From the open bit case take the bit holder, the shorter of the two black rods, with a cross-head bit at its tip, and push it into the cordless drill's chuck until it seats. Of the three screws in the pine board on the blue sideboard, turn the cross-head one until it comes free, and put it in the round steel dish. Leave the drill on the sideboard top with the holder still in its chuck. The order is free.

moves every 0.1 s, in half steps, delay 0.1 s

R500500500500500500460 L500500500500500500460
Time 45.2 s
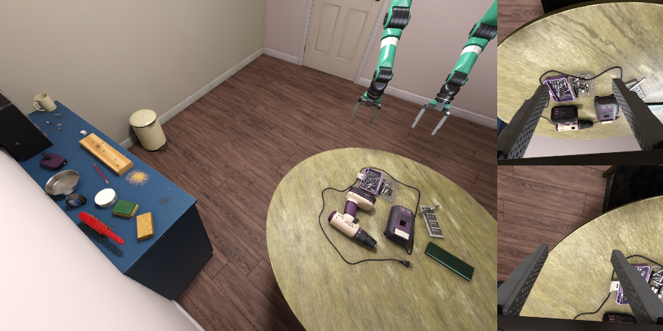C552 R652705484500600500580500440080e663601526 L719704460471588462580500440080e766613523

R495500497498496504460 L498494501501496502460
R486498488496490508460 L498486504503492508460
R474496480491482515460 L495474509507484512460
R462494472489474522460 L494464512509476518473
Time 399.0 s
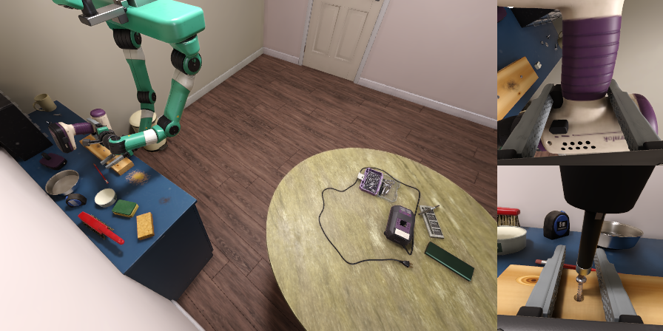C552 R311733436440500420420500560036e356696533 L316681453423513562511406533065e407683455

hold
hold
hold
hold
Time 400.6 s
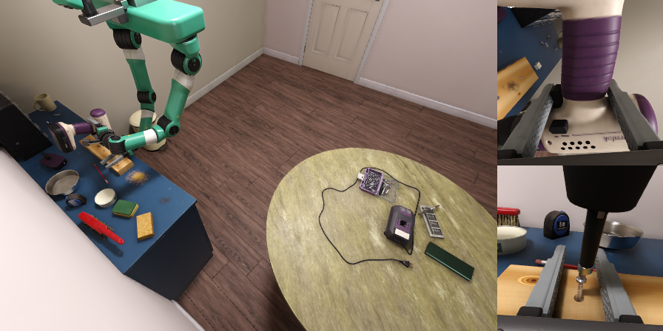C552 R311733436440501420420500560036e356696533 L316681453423513562510406533065e407683455

hold
hold
hold
hold
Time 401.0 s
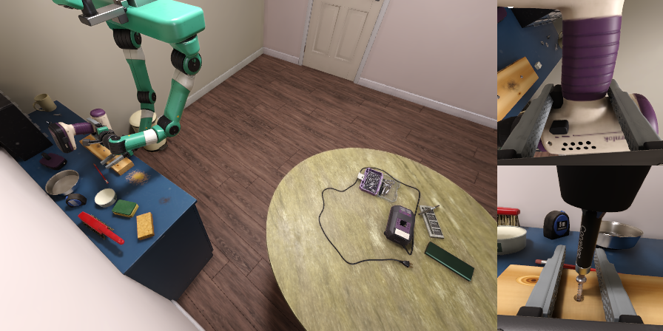C552 R311733436440500420420500560036e356696533 L316681453423513562511406533065e407683455

hold
hold
hold
hold
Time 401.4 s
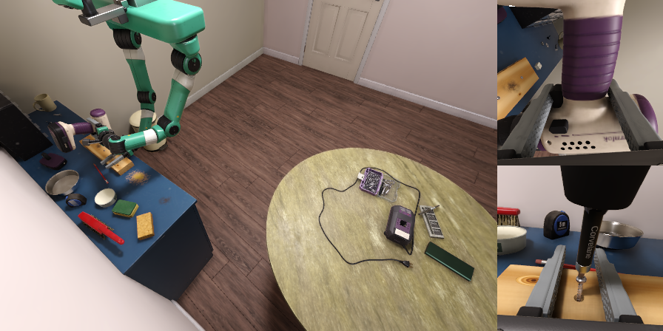C552 R311733436440500420420500560036e356696533 L316681453423514562510406533065e407683455

hold
hold
hold
hold
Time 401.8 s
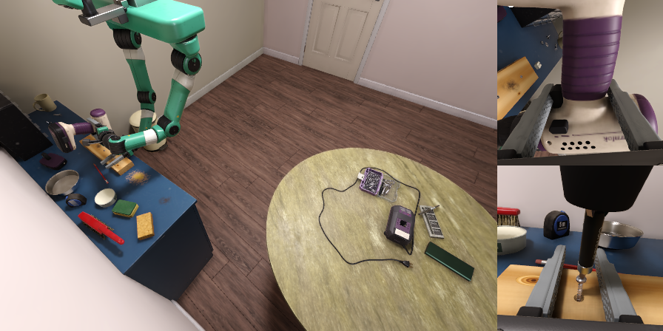C552 R311733436440500420420500560036e356696533 L316681453423513562510406533065e407683455

hold
hold
hold
hold
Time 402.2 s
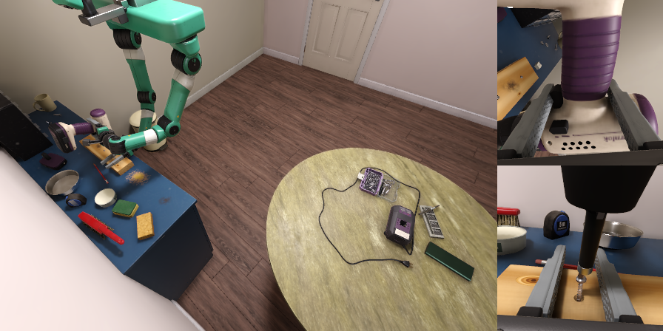C552 R311733436440500420420500560036e356696533 L316681453423513562511406533065e407683455

hold
hold
hold
hold
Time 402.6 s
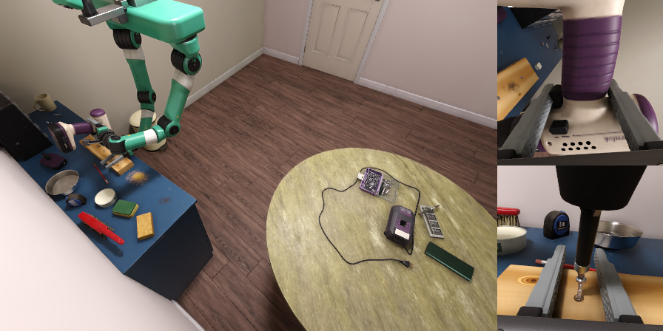C552 R311733436440500420420500560036e356696533 L316681453423513562510406533065e407683455

hold
hold
hold
hold
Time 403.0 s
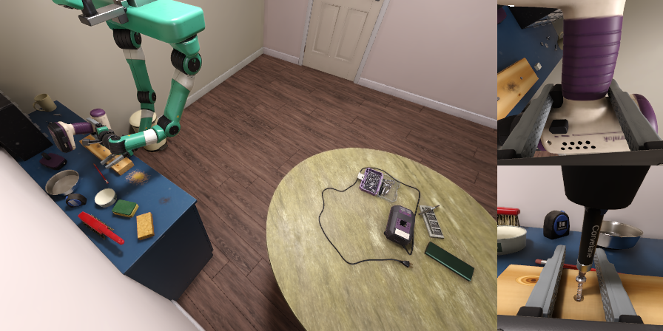C552 R311733436440501420420500560036e356696533 L316681453423513562510406533065e407683455

hold
hold
hold
hold
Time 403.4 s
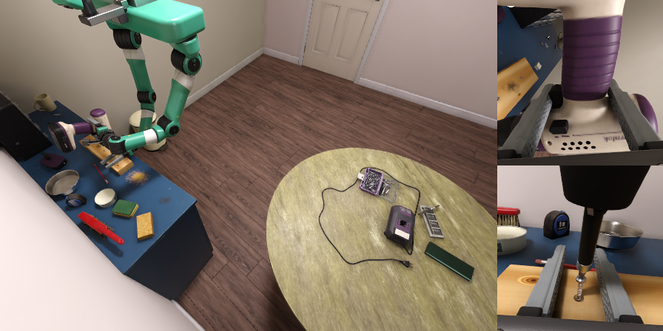C552 R311733436440501420420500560036e356696533 L316681453423513562510406533064e407683455

hold
hold
hold
hold
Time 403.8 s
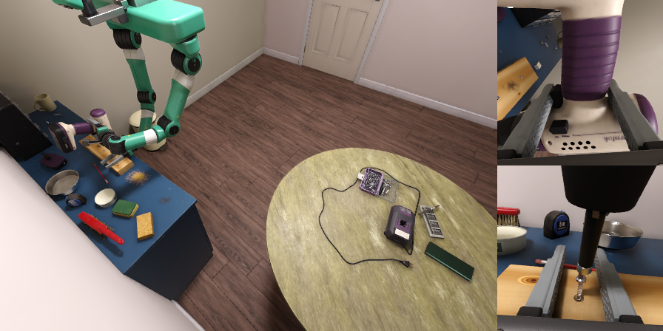C552 R311733436440501420420500560036e356696533 L316681453423513562511406533065e407683455

hold
hold
hold
hold
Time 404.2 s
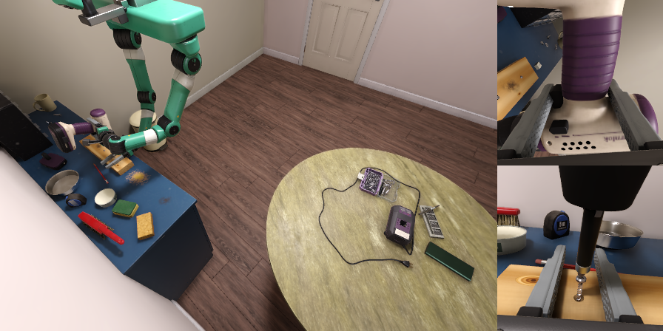C552 R311733436440501420420500560036e356696533 L316681453423513562510406533065e407683455

hold
hold
hold
hold
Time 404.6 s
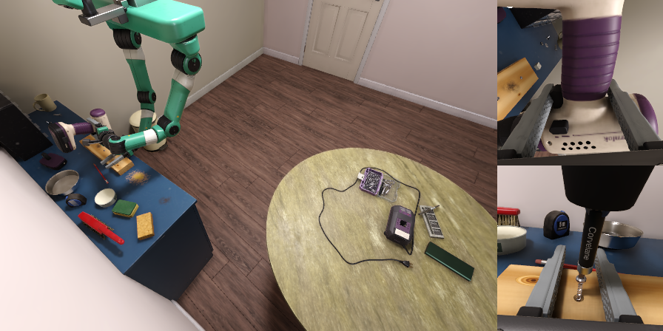C552 R311733436440501420420500560036e356696533 L316681453423513562511406533065e407683455

hold
hold
hold
hold
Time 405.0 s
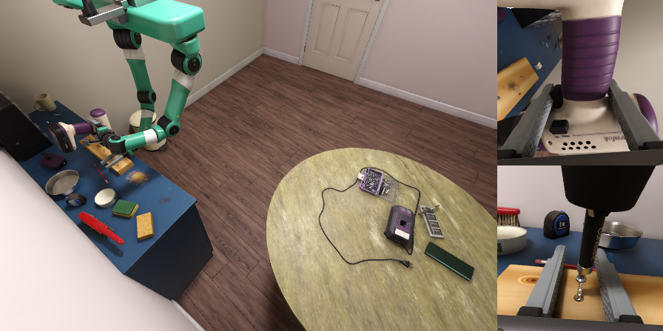C552 R311733436440501420420500560036e356696533 L316681453423513562511406533065e407683455

hold
hold
hold
hold
